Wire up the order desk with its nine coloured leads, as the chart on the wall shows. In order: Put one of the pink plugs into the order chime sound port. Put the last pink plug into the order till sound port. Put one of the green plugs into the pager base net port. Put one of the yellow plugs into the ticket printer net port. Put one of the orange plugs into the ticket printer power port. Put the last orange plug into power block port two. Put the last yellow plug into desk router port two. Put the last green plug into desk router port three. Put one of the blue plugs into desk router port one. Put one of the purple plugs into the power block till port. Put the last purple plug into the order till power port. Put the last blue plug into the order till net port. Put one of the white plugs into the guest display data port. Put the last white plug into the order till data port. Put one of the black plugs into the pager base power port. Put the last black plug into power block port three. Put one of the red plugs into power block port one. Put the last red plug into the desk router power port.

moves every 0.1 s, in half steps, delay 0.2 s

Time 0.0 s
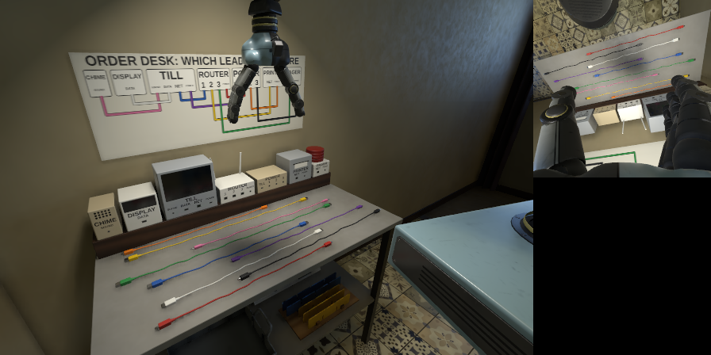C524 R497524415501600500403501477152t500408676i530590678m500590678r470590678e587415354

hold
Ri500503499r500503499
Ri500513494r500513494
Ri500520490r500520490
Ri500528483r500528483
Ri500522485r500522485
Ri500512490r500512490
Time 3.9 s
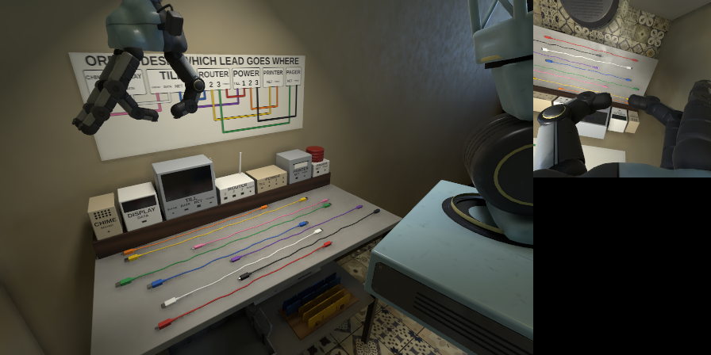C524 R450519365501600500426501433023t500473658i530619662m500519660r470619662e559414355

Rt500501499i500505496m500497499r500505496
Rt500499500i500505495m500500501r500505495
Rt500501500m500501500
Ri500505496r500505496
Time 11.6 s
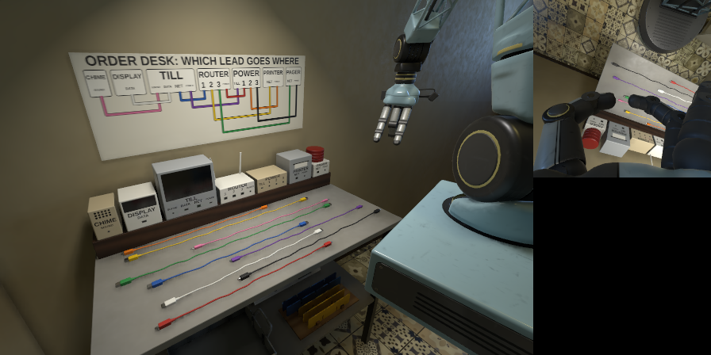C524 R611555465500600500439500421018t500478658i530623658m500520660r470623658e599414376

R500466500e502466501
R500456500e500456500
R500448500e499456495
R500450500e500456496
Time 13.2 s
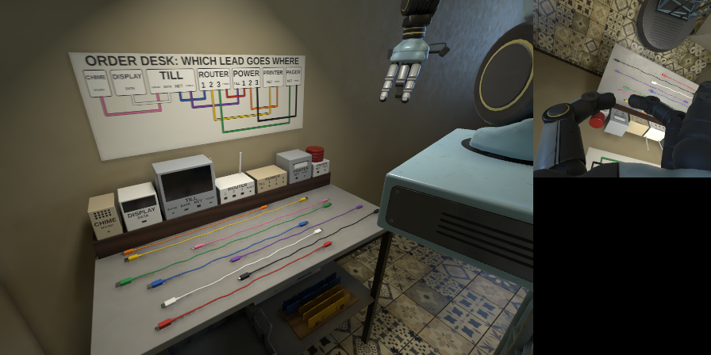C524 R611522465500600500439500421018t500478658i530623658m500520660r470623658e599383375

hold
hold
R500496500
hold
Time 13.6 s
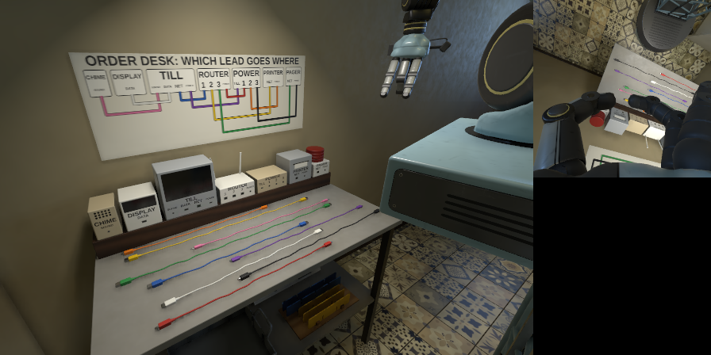C524 R611520465500600500439500421018t500478658i530623658m500520660r470623658e599378376

Rt500501500i500501499m500499500r500501499
R484506496
R462518490t500503499i500499500m500495498r500499500
R435532486t500502500i500502498m500498500r500502498
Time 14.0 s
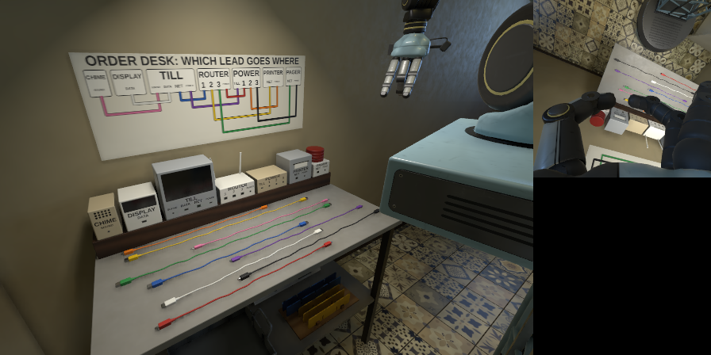C524 R611520465500600500439500421018t500478658i530623659m500519660r470623659e599378376

R414542481t500502499i500502498m500496499r500502498
R404546479502496501500t500500501i500506495m500502501r500506495
R403548477502492504500m500501501
R404548475504488505500
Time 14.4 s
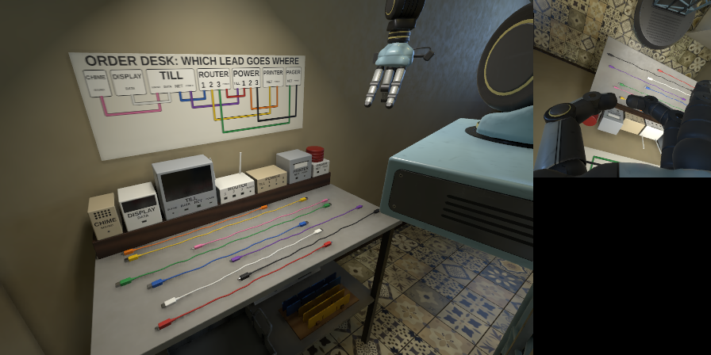C524 R596527462500600500439500421012t500480657i530621661m500516659r470621661e596379377

R406548476504486505500
R403548477506482506500i500501499r500501499
R403548477509480505500t500501500i500501499r500501499
R404548475510478506500
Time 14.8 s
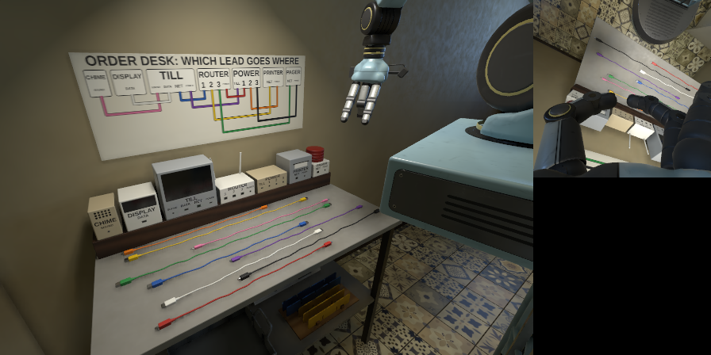C524 R576538457498600503446501416014t500480658i530624658m500517660r470624658e592380381

R403548477511476504500
R403548477511476504500
R403548477514474503500
R405548476514472503500
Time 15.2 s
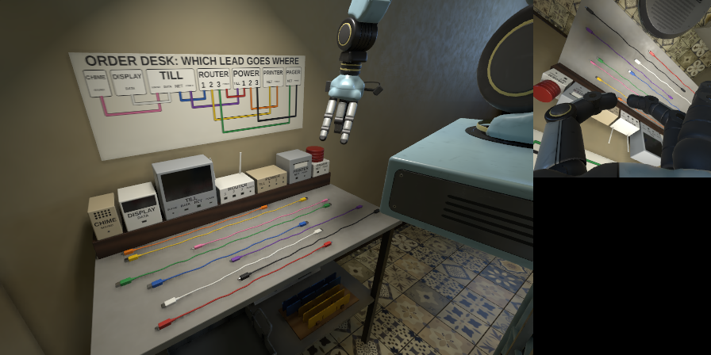C524 R555548452495599509461506408014t500480658i530623658m500517660r470623658e585382387

R404548475512472502500
R404550475508472502500
R405548478504470505500
R406548479500470507500
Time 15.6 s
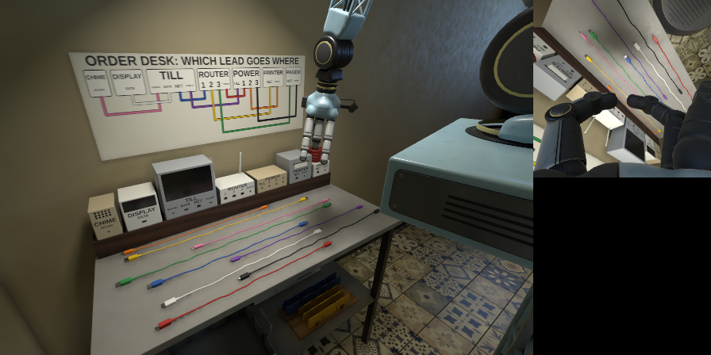C524 R535559448491598516479514403014t500481658i530623658m500517660r470623658e572387392

R406548479498470508500
R405550480494470510500
R405550480490470513500
R408550484487472515500
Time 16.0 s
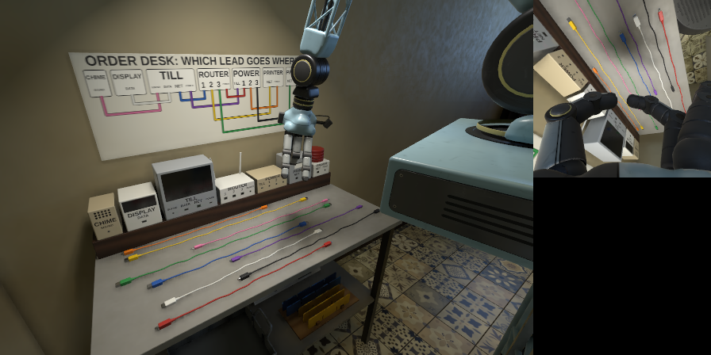C524 R514569443484598513501513401014t500481658i530623658m500517660r470623658e560394401

R408550484484472516500e524576603
R408550484483474518500
R409550482483474518500
R412550484484476516500
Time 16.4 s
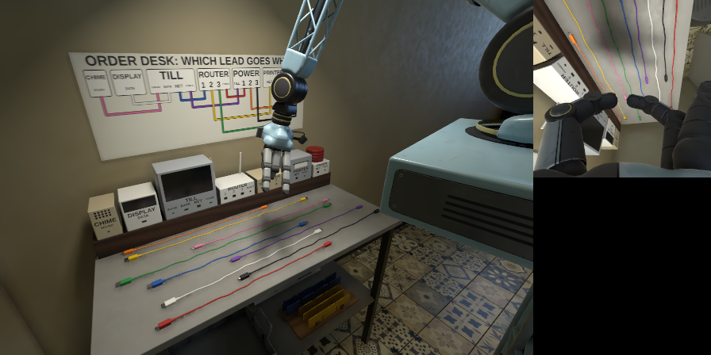C524 R494580438473596499520505402014t500481658i530623658m500517660r470623658e560408419

R410552483484476516500
R408556484487478515500
R408556484488480514500
R409558482491482511500
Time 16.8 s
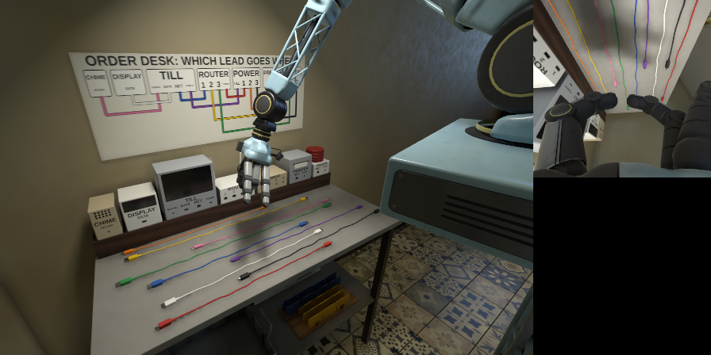C524 R474591434465592483538497407014t500481658i530623658m500517660r470623658e562428438

R411560482492484509500
R411562482495488509500
R413564483497492505500
R422564483
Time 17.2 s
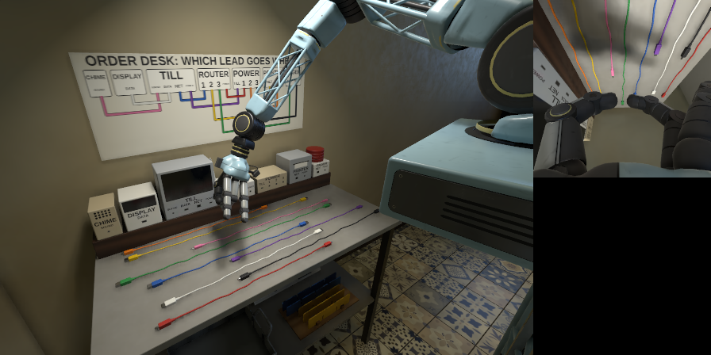C524 R455604430462588472550493413014t500481658i530623658m500517660r470623658e556452449

R433564485
R452558491
R472548496
R488530498
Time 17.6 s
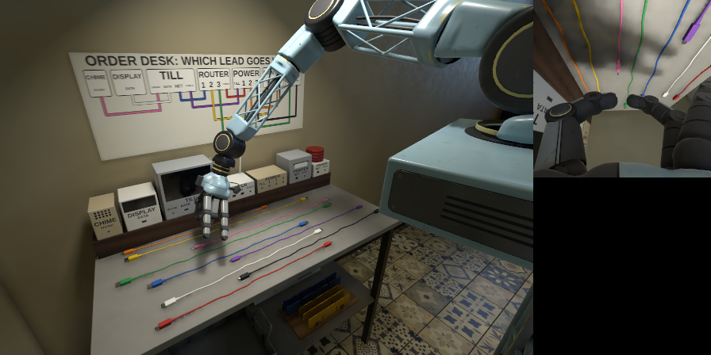C524 R439617426462587469552493415014t500481658i530623658m500517660r470623658e543469450

R496512500502500501500
hold
hold
R502502501
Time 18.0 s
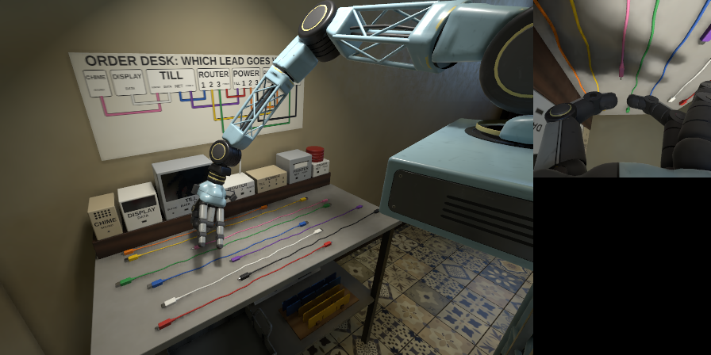C524 R436623426462587470552494415014t500481658i530623658m500517660r470623658e539476449

R502514501
R504528500
R504538500
R504540500
R503542502501500503500
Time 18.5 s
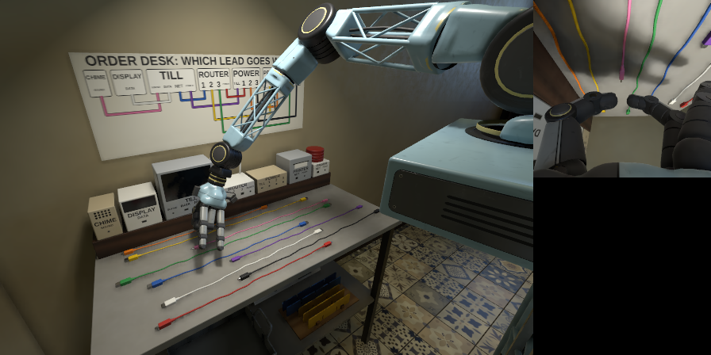C524 R436626426462587470552494415014t500481658i530623658m500517660r470623658e538478449

R504542500
R503536499500500500500
R500530500
R500520500
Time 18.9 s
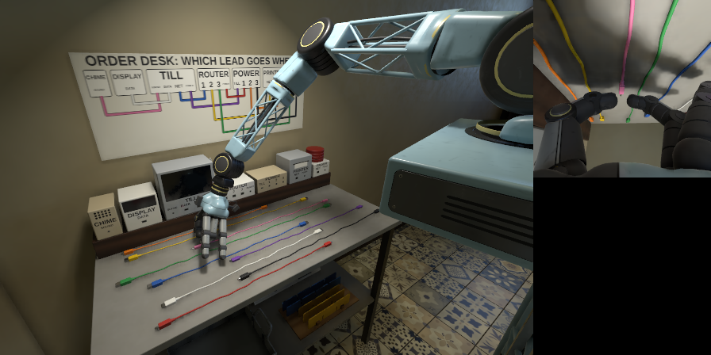C524 R437634426461587470553494415014t500481658i530623658m500517660r470623658e538486451

R500514500
hold
hold
Ri500499501
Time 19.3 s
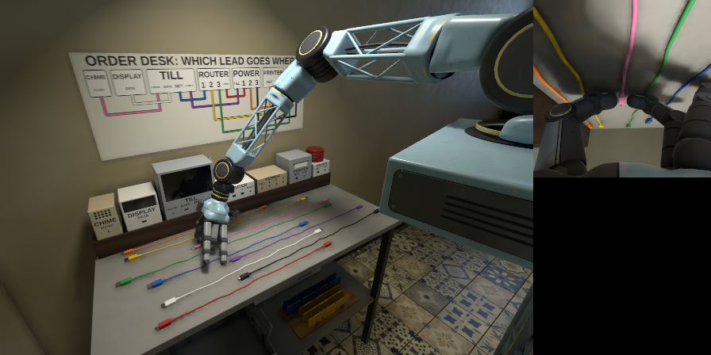C524 R437639426461587470553494415014t500481658i530624658m500517660r470623658e538490451

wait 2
R500504500
hold
R503504499t500499500i500499500
hold
Ri500498501
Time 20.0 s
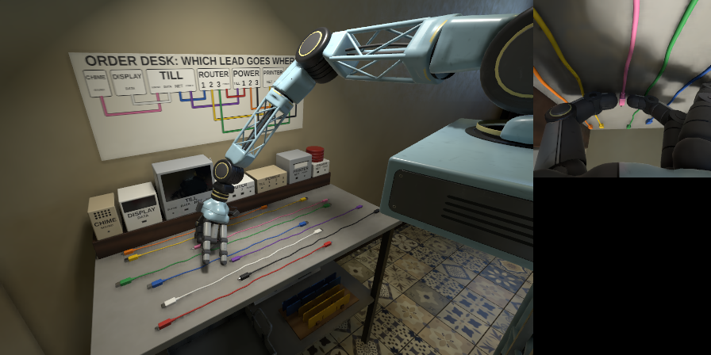C524 R437639426462587469552493415013t500481658i530625657m500517660r470623658e537491451

R500504500t500499500i500496502
Rt500502500i500502497m500498500
Rt500505500m500495500
R501502503504500505500i500503498m500495500
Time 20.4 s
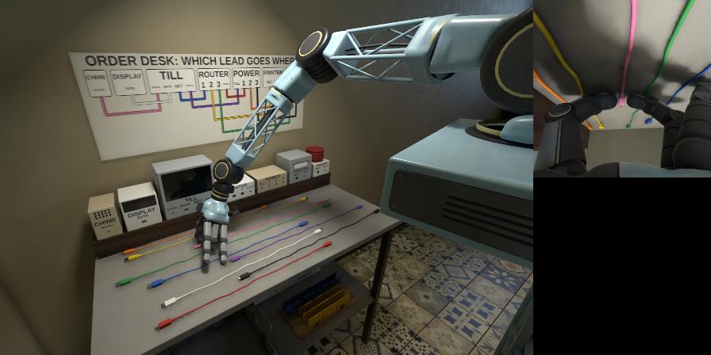C524 R437639426462587469552492415014t500480658i530622659m500517660r470623658e538491451

Rt500504500m500495500
Rt500504500m500495500
Rt500502498i500499500m500495497r500501499
Ri500497503r500499500
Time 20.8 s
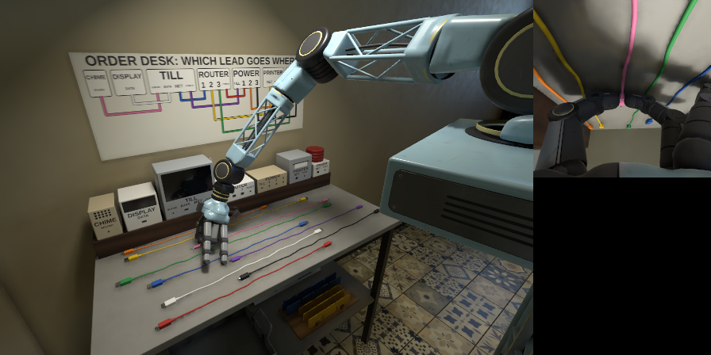C524 R437639426461587470552494415005t500484658i530625657m500513661r470623658e538491451

Rt500503498i500494505m500494496r500499501
Rm500494497r500499501
Ri500496504
hold
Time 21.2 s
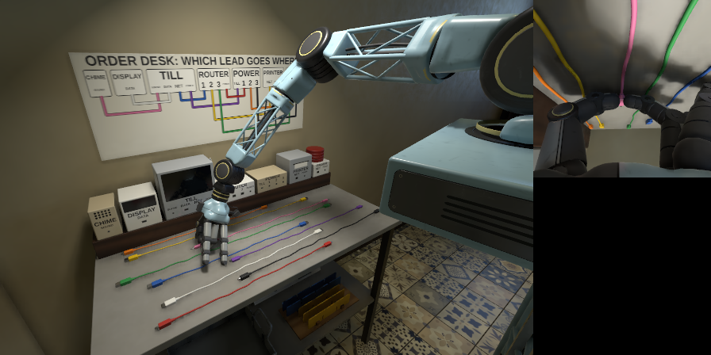C524 R437639426461587470552494415004t500484658i530624658m500512660r470620661e538491451

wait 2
Rt500504498i500497503m500494498r500499501
hold
Rt500505497i500496504m500492497r500498502
hold
Rt500506497i500494505m500491496r500498501
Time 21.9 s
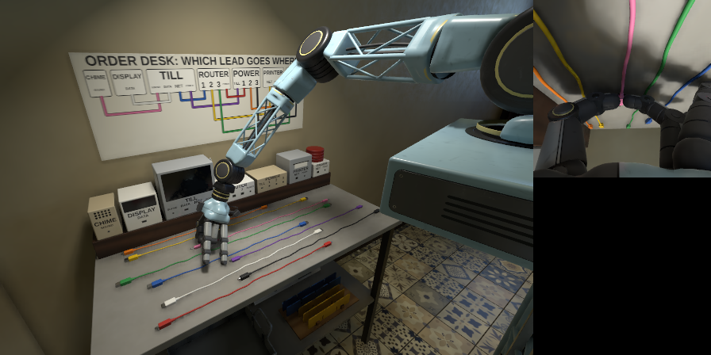C524 R437639426461587470552494415003t500485658i530623658m500511660r470620661e538491451

hold
Rt500507496m500490495r500498502
R499504502t500508495m500489494r500494504
hold
Rt500509495i500494505m500487493r500496502
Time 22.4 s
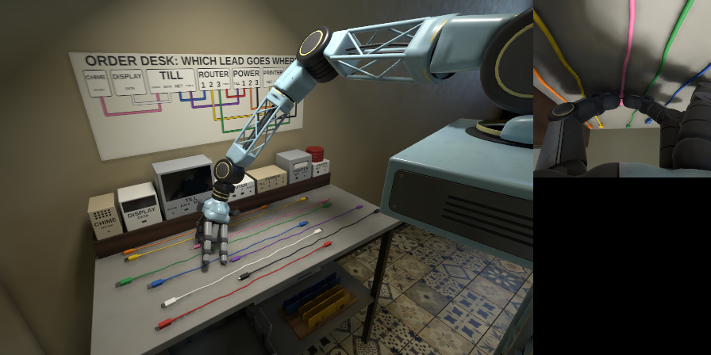C524 R437639426462587469552493415003t500485658i530622659m500511660r470617663e538491451

Rr500496502
Rt500510494m500486492r500497502
hold
Rt500511493i500493506m500484491r500497502
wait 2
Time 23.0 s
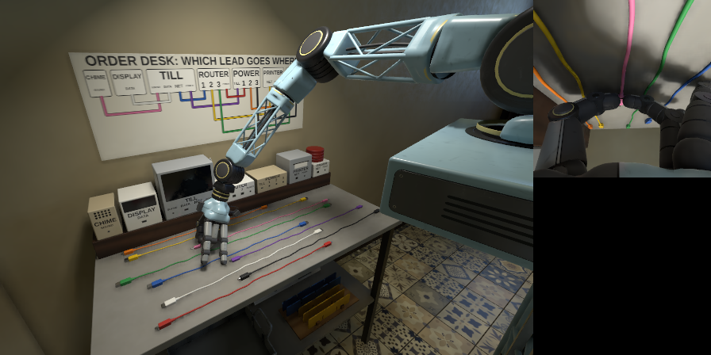C524 R438639426462587469552493415003t500485658i530622660m500511660r470608669e538491451

Rt500512493i500492506m500482490r500498502
hold
Rt500513492i500491507m500481489r500497502
Ri500492506m500481488r500498501
Rt500514491m500480487
Rm500479487r500498501
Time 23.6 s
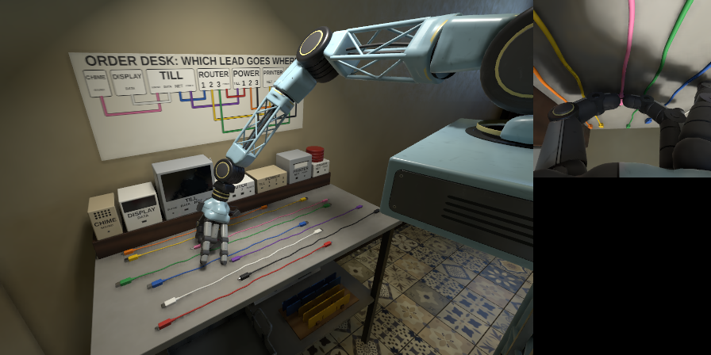C524 R438639426462587469552493415002t500485658i530622660m500511660r470604672e538491451

hold
Rt500515490m500478486r500497502
hold
Rt500516489m500477484r500497501
hold
Rt500517488m500475483
Rr500498501
hold
Rt500518488m500474482r500497502
hold
Rt500518487r500497501
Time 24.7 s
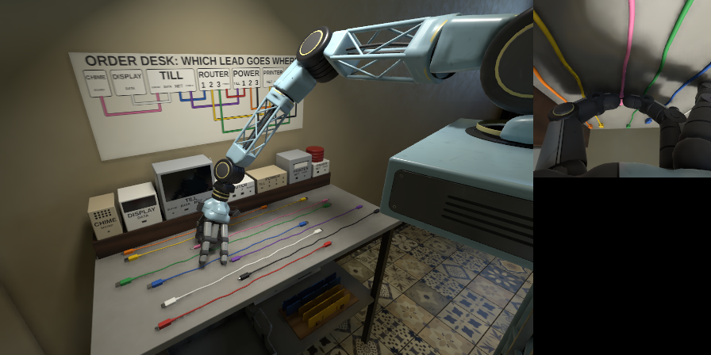C524 R438639426462587469552493415002t500485658i530622659m500511660r470598675e538490451

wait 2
Ri500507494m500473481r500515492
Ri500510490r500517491
Ri500512488r500516490
Ri500506494r500516489
Ri500498502r500514489
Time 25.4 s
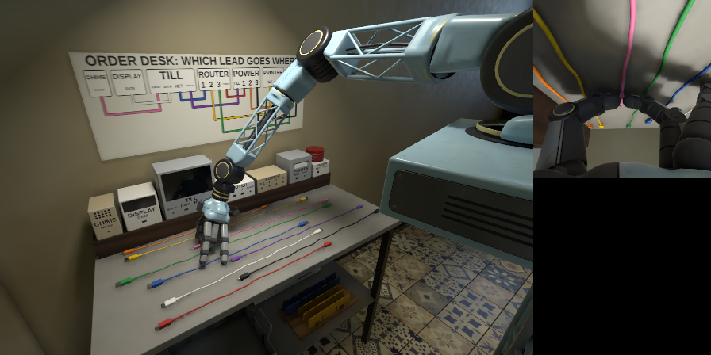C524 R437639426461587470552494415002t500485658i530626656m500511660r470606671e538490451

R500504500502500501500i500494506
Ri500494506r500507494
hold
hold
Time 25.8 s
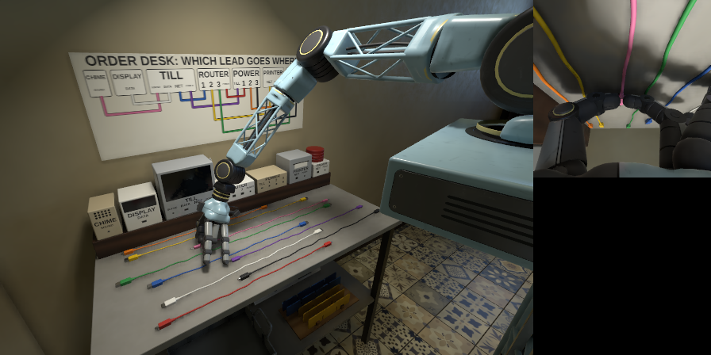C524 R437639426461587471553495415002t500485658i530629652m500511660r470622659e538490451

R498480499
R495454497500502500500
R487428490500510500500
R479418484499520497500
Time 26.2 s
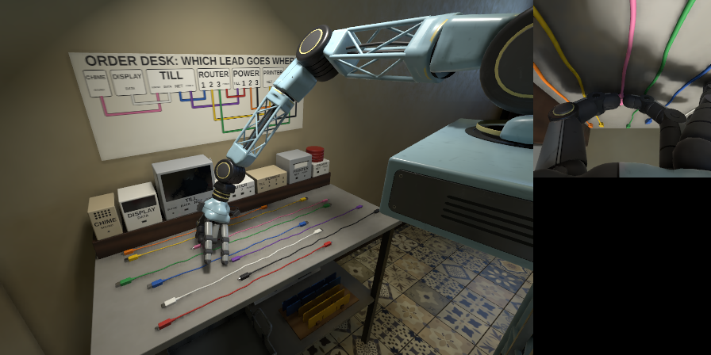C524 R437638426461587471553495415002t500485658i530626655m500511660r470627655e538489451

R471426479499528495500
R467442474498532492500
R465458473496534491500
R465466473495534488500
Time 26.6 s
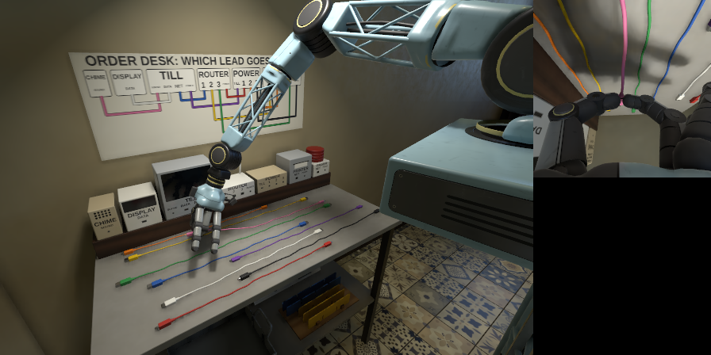C524 R433622423458588476541494409002t500485658i530626655m500511660r470627655e533471445

R464474475496532486500
R462478474499532486500
R463482472499532486500
R464484470501532487500
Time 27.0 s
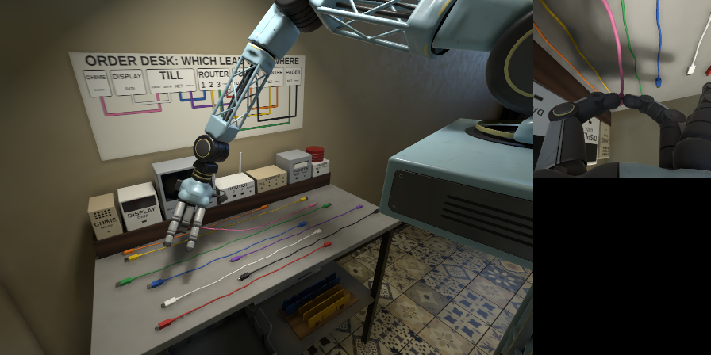C524 R426615418460590483516489402002t500485658i530626655m500511660r470627655e519458431

R463488472502532488500
R461490471504534489500
R461492471507534492500
R462494469507534495500
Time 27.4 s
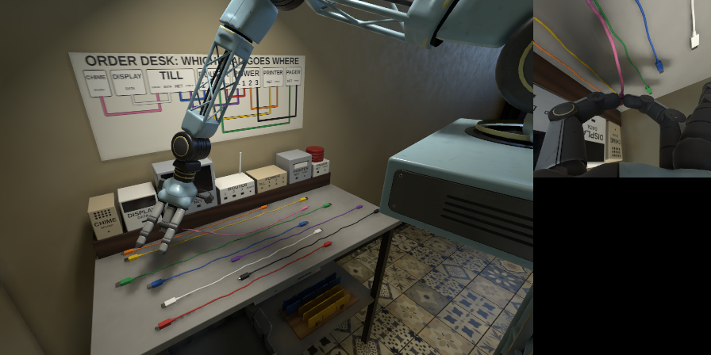C524 R418612412466594491491488401002t500485658i530626655m500511660r470627655e504450412

R464496470510534499500
R463498472512534502500e444498376
R463498472512532502500
R465500473513530505500
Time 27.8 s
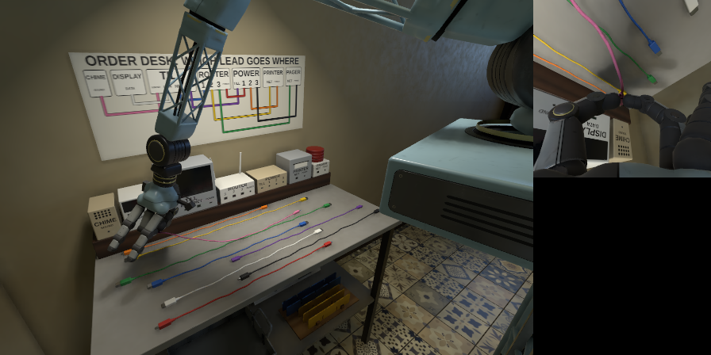C524 R410611406469595503465492406002t500485658i530626655m500511660r470626655e491447388

R465502473512530507500
R462502474513530510500
R456504477513532510500e467540368
R452506475511532509500e470552368
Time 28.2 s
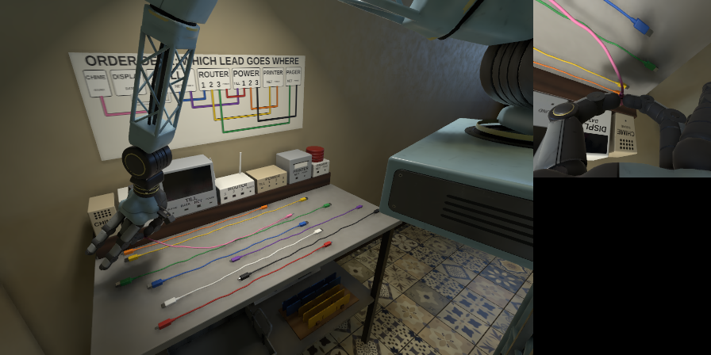C524 R402610401468593518445497417002t500485658i530626655m500511660r470626655e482449363

R443510479509536508500
R433514480509536505500
R431522495507528504500
R432530514503520502500
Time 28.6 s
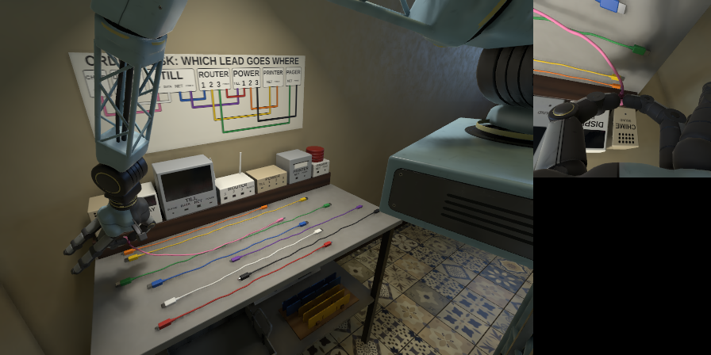C524 R392611397468590531426498432002t500485658i530626655m500511660r470626655e475459338

R446534529502510501500
R465530533502504501500
R484518523502500501500
R496506511
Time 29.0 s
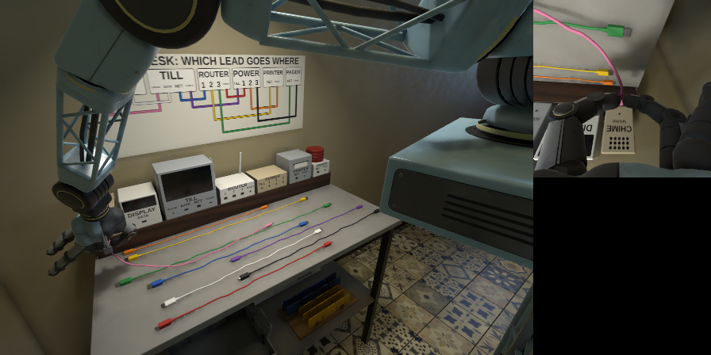C524 R378617399473588538416498445002t500485658i530626655m500511660r470626655e471478330

hold
hold
hold
hold
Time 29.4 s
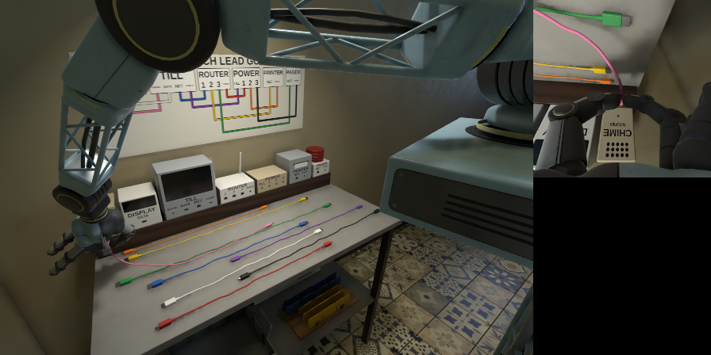C524 R376619402473588539416498445002t500485658i530626655m500511660r470626655e471482332

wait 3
R497496510
R494492519
R490490526
R487492527
